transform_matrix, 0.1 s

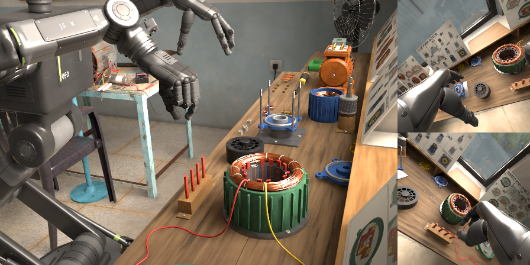R 489 -286 204, 6 -1 -100, 99 -14 6, 2, tips 16 33 123, 17 57 124, 6 43 73, -10 40 65, -21 39 59. L 497 -86 293, 0 0 -100, -100 0 0, 96, tips 15 12 123, 21 -106 124, 4 -106 125, -13 -107 122, -28 -104 102. Base. Camera 696 -1028 488, -21 90 -39, 98 21 -6
right matrix: 0.145 0.988 0.059 0.489 0.989 -0.144 -0.013 -0.286 -0.004 0.060 -0.998 0.204; gripper: 0.002; thumb: 0.016 0.033 0.123; index: 0.017 0.057 0.124; middle: 0.006 0.043 0.073; ring: -0.010 0.040 0.065; little: -0.021 0.039 0.059
left matrix: 0.001 -1.000 -0.002 0.497 -1.000 -0.001 0.002 -0.086 -0.002 0.002 -1.000 0.293; gripper: 0.096; thumb: 0.015 0.012 0.123; index: 0.021 -0.106 0.124; middle: 0.004 -0.106 0.125; ring: -0.013 -0.107 0.122; little: -0.028 -0.104 0.102
base: 0.000 0.000 0.000

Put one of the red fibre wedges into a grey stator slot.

right matrix: 0.171 0.983 0.069 0.504 0.985 -0.170 -0.011 -0.260 0.001 0.070 -0.998 0.172; gripper: 0.010; thumb: 0.014 0.029 0.124; index: 0.015 0.064 0.125; middle: 0.006 0.044 0.074; ring: -0.010 0.040 0.066; little: -0.021 0.039 0.058
left matrix: 0.001 -1.000 -0.001 0.497 -1.000 -0.001 0.002 -0.086 -0.002 0.001 -1.000 0.293
